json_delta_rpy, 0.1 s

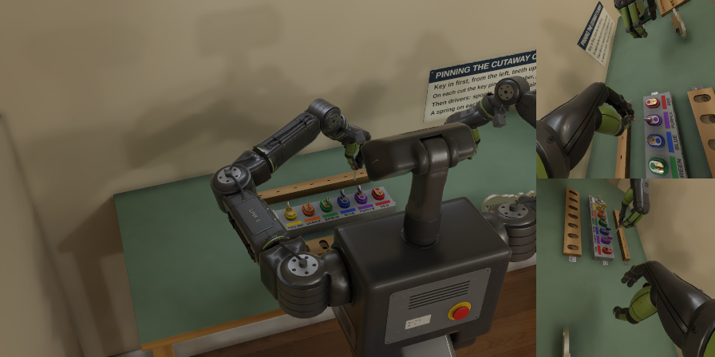R 446 -345 957, -1 -1 -100, 58 81 -1, 50, tips 15 14 124, 24 79 125, 6 79 125, -10 40 66, -21 39 60. L 513 -94 937, -1 -2 -100, -41 91 -2, 0, tips 15 -38 124, 23 -52 125, 6 -51 125, -10 -42 56, -22 -42 51. Base. Camera -745 488 1998, 75 -20 -63, -29 -96 -4

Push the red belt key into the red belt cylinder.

{"left": {"position": {"x": -8.4, "y": -3.8, "z": -0.8}, "rotation": {"roll": 0.0, "pitch": -0.3, "yaw": -6.1}}}
